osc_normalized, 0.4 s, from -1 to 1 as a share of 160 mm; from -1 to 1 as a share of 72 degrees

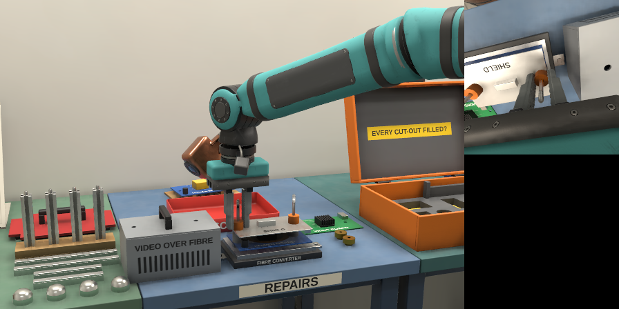R 589 171 72, 0 0 -100, 17 99 0, 21. Camera -357 670 454, 87 -45 -23, -46 -89 0

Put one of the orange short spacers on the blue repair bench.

[0.000, -0.002, 0.129, 0.000, 0.000, 0.000, 1.00]
